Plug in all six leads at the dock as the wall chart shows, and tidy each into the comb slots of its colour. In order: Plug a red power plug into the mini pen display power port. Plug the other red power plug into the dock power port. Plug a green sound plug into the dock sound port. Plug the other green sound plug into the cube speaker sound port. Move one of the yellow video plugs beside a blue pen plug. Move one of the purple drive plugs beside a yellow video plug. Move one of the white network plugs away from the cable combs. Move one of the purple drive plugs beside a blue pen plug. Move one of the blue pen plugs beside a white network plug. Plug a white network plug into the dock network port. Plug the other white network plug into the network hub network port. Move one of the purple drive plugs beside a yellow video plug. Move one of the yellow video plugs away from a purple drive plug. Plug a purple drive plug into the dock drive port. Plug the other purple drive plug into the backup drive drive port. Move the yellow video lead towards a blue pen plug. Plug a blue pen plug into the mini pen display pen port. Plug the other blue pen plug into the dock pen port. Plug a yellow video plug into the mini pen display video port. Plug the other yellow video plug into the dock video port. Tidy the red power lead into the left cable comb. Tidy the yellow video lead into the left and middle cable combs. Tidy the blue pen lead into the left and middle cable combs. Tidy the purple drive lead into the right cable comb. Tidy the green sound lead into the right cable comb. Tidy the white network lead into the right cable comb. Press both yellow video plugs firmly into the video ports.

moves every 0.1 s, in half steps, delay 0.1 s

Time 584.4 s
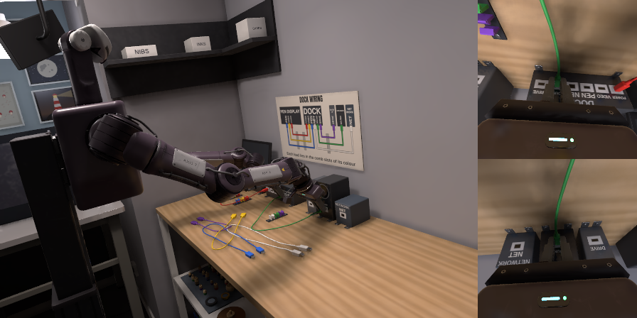C513 R560631542545585526451500587010e476565462 L528631597546585526451500587011e416565569

hold
hold
hold
R498496498 L498496498
R500496500502500500510 L500496500500500500510
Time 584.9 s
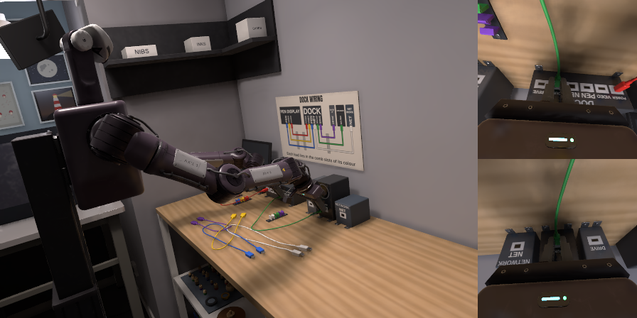C513 R560631542545586526451500587010e476566461 L528631597546585526451500587011e415566569

R500496500502500500506 L500496500500500500506
hold
hold
R496498497 L496496499
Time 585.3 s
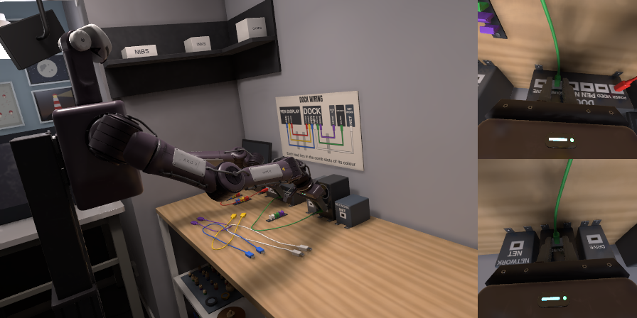C513 R560631542545585526451499587020e476565462 L528631597546585526451500587021e416565569

R493490495 L491490495
R489482491 L487484494
R478474487 L480474488e487502512
R467468482 L469466482
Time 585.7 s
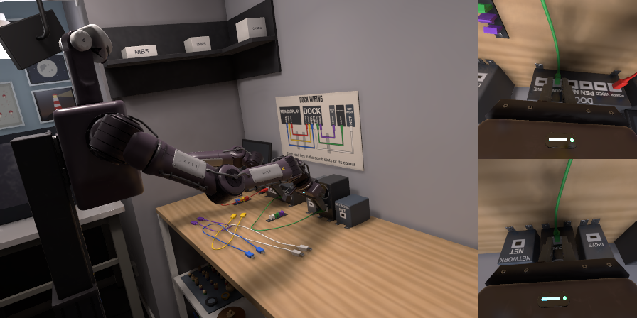C513 R559628541545585526451499587016e476566460 L527629596546585526451500587017e415566570

R454464474e493528459 L452464472
R441466467 L437466466500498500520
R443472467 L431476467500490500500
R456480473 L433488468498484502500
